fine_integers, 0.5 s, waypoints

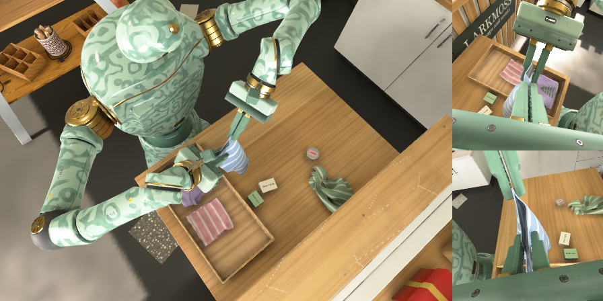R 470 -51 341, -1 79 -61, 100 2 0, 12. L 469 -3 397, 10 -69 -71, -99 -14 0, 2. Base. Camera 648 -203 1011, -25 24 -94, 71 71 -1
47009,-5103,34092,-16603,-16850,-8120,1211,46892,-298,39746,19049,-16537,7853,231,0,0,0

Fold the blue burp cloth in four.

46966,-5039,34061,-16601,-16875,-8113,1211,46876,-303,39756,19054,-16530,7855,79,7,-21,-1
